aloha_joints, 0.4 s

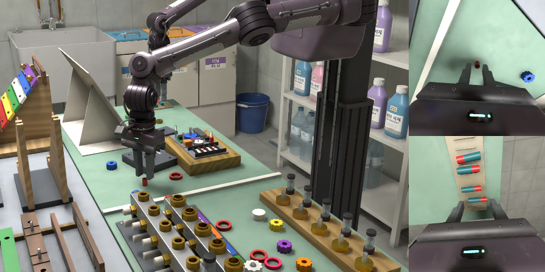R joints 104 85 -130 94 -63 -1 -81, 374 -502 40, 0 0 -100, 0 -100 0, 61. L joints 86 0 -131 33 -61 30 -16, 641 135 37, 0 0 -100, 52 -85 0, 26. Torso joints 757. Base. Camera 981 1291 613, -38 -85 -37, -91 40 0
[1.497, 0.005, -2.289, 0.579, -1.059, 0.531, -0.275, 0.24, 1.808, 1.479, -2.276, 1.643, -1.096, -0.012, -1.413, 0.56, 0.757, 0.000, 0.000, 0.000]

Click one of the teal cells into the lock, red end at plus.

[1.445, -0.037, -2.332, 0.490, -1.030, 0.568, -0.281, 0.24, 1.808, 1.480, -2.276, 1.644, -1.096, -0.013, -1.413, 0.56, 0.758, 0.000, 0.000, 0.000]
